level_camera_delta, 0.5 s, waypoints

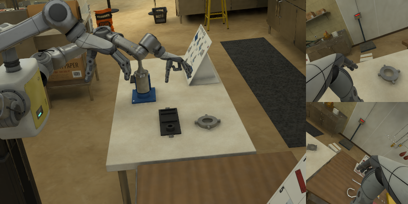R -182 405 1010, 0 100 0, 100 0 1, 104, tips 9 -10 133, 25 112 135, 7 113 135, -11 113 131. L 60 711 1659, 11 97 -22, -96 5 -27, 104, tips 9 10 133, 25 -109 136, 7 -112 136, -11 -44 71. Base. Camera 1794, -4 45 89, 100 10 0

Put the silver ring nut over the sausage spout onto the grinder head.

R500500499500500500500 L609598378481458496499t500500500i500497499m500500500r500500500 B500500500
